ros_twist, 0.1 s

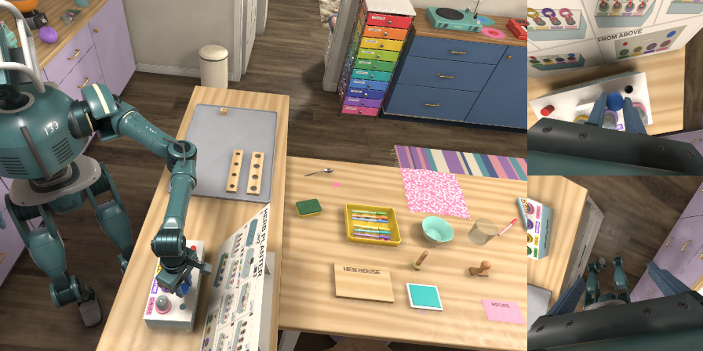R 383 -165 378, 0 0 -100, 0 -100 0, 110. L 614 210 133, 8 4 -100, 47 -88 0, 28. Base. Camera 1083 87 1084, -55 42 -72, 54 84 7

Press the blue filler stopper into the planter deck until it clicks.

right_twist: {linear: {x: 0.000, y: 0.000, z: 0.000}, angular: {x: 0.00, y: 0.00, z: 0.00}}
right_gripper: {position: 0.110}
left_twist: {linear: {x: 0.066, y: -0.056, z: -0.054}, angular: {x: 0.02, y: 0.00, z: -0.15}}
left_gripper: {position: 0.020}
cmd_vel: {linear: {x: 0.000, y: 0.000}, angular: {z: 0.00}}
